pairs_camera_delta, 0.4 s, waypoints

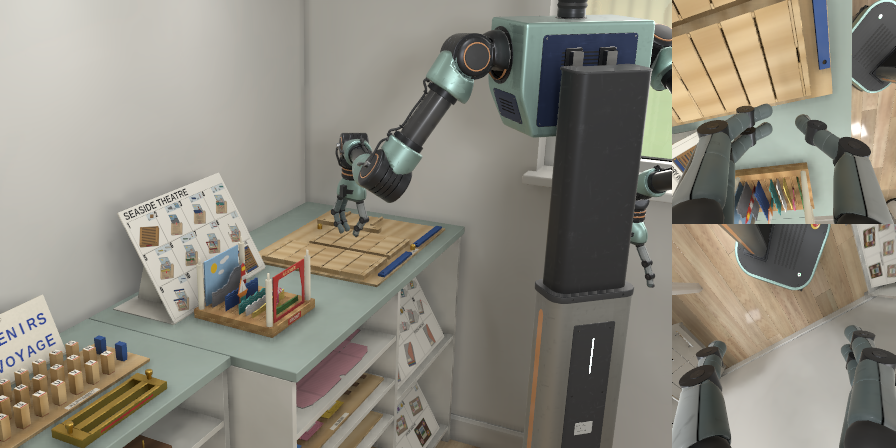R 758 127 2161, -1 95 32, -57 -27 77, 126, tips 0 -75 146, 12 74 147, -12 74 147. L 38 13 2253, -4 93 35, 72 27 -64, 25, tips 0 21 146, 12 -21 146, -12 -20 146. Base. Camera 882, 0 -95 -32

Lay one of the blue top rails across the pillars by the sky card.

R: position x=+0 y=+0 z=+0 thumb thumb_x=+0 thumb_y=+0 thumb_z=+0 index index_x=+0 index_y=+0 index_z=+0 middle middle_x=+0 middle_y=+0 middle_z=+0 | L: position x=+0 y=+0 z=+0 grip=+1 thumb thumb_x=+0 thumb_y=+0 thumb_z=+0 index index_x=+0 index_y=+0 index_z=+0 middle middle_x=+0 middle_y=+0 middle_z=+0 | base forward=+5 left=+0 turn_left=-10.3
